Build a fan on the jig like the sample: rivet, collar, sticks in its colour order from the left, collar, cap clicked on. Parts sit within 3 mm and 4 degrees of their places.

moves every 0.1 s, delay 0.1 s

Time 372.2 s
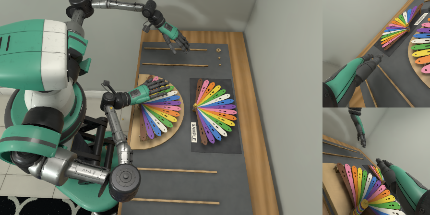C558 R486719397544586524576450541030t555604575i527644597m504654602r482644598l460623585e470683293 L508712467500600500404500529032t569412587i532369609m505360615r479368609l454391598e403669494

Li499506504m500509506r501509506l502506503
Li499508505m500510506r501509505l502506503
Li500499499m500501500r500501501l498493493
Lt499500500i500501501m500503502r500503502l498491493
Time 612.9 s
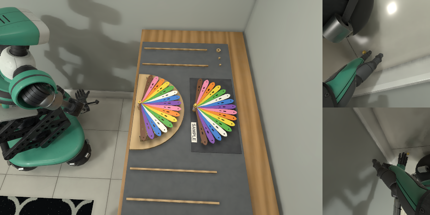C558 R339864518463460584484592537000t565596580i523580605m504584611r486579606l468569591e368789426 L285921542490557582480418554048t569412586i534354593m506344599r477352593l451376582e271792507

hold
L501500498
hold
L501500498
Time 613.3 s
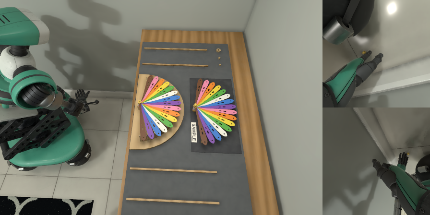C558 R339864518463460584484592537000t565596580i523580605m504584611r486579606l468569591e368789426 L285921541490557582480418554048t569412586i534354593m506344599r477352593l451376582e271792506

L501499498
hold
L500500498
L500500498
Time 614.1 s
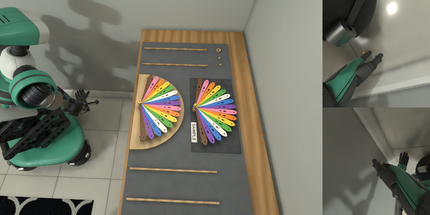C558 R339864518463460584484592537000t565596580i523580605m504584611r486579606l468569591e368789426 L286921540490557582480418554048t569412586i534354593m506344599r477352593l451376582e271792506

L501500497
hold
hold
L499499500
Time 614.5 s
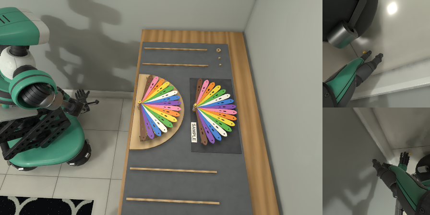C558 R339864518463460584484592537000t565596580i523580605m504584611r486579606l468569591e368789426 L286921539490557582480418554048t569412586i534354593m506344599r477352593l451376582e271792505

L499498501
L499496503
L499492504
L500489503
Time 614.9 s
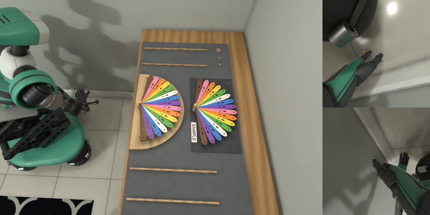C558 R339864518463460584484592537000t565596580i523580605m504584611r486579606l468569591e368789426 L285920540490557582480418554048t569412586i534354593m506344599r477352593l451376582e268791507

L506487499
L513488495
L521491493
L525495493
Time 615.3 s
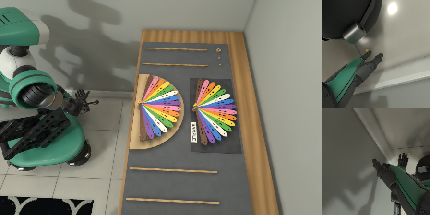C558 R339864518463460584484592537000t565596580i523580605m504584611r486579606l468569591e368789426 L290915539490557582480418554048t569412586i534354593m506344599r477352593l451376582e263790508

L519498496
L508499498
hold
hold
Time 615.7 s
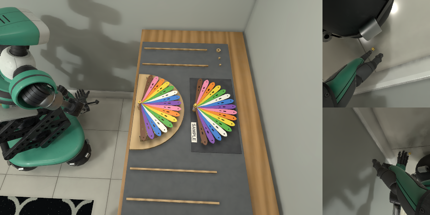C558 R339864518463460584484592537000t565596580i523580605m504584611r486579606l468569591e368789426 L295915538490557582480418554048t569412586i534354593m506344599r477352593l451376582e265790508

hold
L496503500500501495500
L492505499500501490500
L489506498499502489500
L491505498499502489500
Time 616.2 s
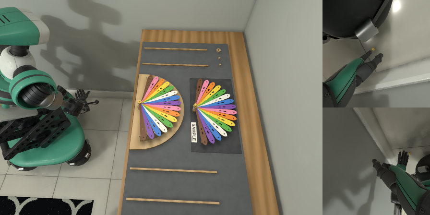C558 R339864518463460584484592537000t565596580i523580605m504584611r486579606l468569591e368789426 L293916537495558582473420555048t569412586i534354593m506344599r477352593l451376582e263790506

L494505500500501490500
L494504498500501492500
L494503498499501494500
L494502498499501496500
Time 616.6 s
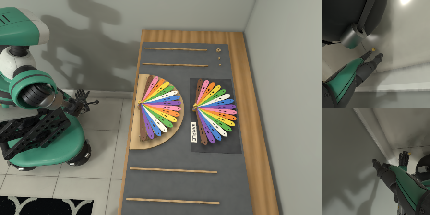C558 R339864518463460584484592537000t565596580i523580605m504584611r486579606l468569591e368789426 L291918537504558581465425556048t569412586i534354593m506344599r477352593l451376582e262791500

hold
hold
L501500500
hold
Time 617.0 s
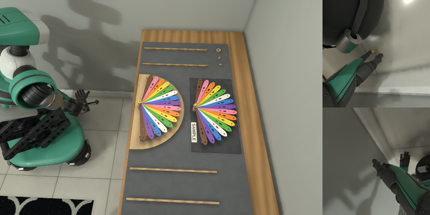C558 R339864518463460584484592537000t565596580i523580605m504584611r486579606l468569591e368789426 L290919536506559581463426556048t569412586i534354593m506344599r477352593l451376582e262791499

hold
hold
L496500500
L493501500
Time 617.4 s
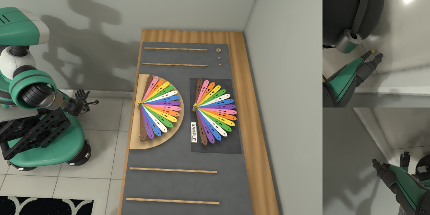C558 R339864518463460584484592537000t565596580i523580605m504584611r486579606l468569591e368789426 L290919536506559581463426556048t569412586i534354593m506344599r477352593l451376582e262791500

L491502499
L492503499
L494504499
L497505500
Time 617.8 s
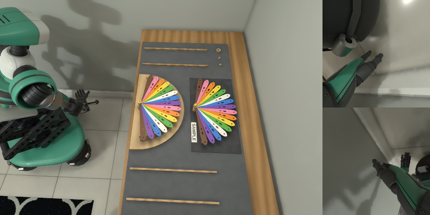C558 R339864518463460584484592537000t565596580i523580605m504584611r486579606l468569591e368789426 L286920536506559581463426556048t569412586i534354593m506344599r477352593l451376582e263791502

L499507499
L499507500
L500506500
L500505501
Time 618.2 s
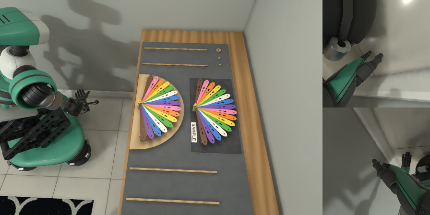C558 R339864518463460584484592537000t565596580i523580605m504584611r486579606l468569591e368789426 L286923536506559581463426556048t569412586i534354593m506344599r477352593l451376582e270792504

L500504499
L500503500
L500502500
L501502501
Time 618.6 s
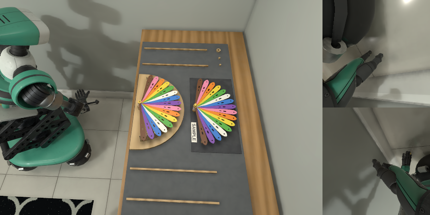C558 R339864518463460584484592537000t565596580i523580605m504584611r486579606l468569591e368789426 L286924536506559581463426556048t569412586i534354593m506344599r477352593l451376582e275793504

hold
Le514502496
hold
L500500499
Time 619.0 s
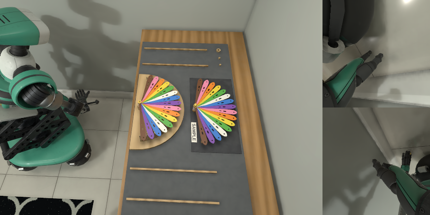C558 R339864518463460584484592537000t565596580i523580605m504584611r486579606l468569591e368789427 L286925536506559581463426556048t569412586i534354593m506344599r477352593l451376582e280794503

hold
hold
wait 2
Lt508511505i498501502
Lt509545522i494504505m499504503r502502502l501500500
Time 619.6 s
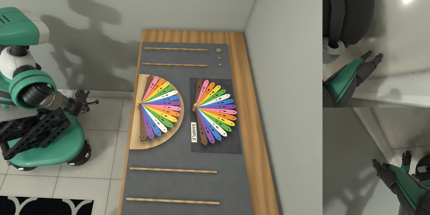C558 R339864518463460584484592537000t565596580i523580605m504584611r486579606l468569591e368789427 L286925536506559581463426556050t570414587i534354594m506344599r477352593l451376582e281794503

Lt490581531i490512511m499517510r505508507l506499501
Lt452600519i490514511m499524510r508510508l508499501
Lt443579501i494508506m500523505r508513507l515498499
Lt455546489i496504503m501508499
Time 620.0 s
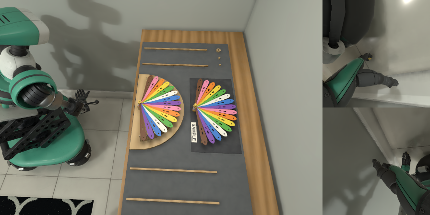C558 R339864518463460584484592537000t565596580i523580605m504584611r486579606l468569591e368789427 L286925536506559581463426556096t538517618i526368606m502369611r485364603l461376584e281794503

Lt478519489i496503501m502499496l508499499
Lt493508492i495504502m503498496r501502500
Lt496502496i495503501m504500496r500501500l502500500
Lt499501498i494502501l501500500
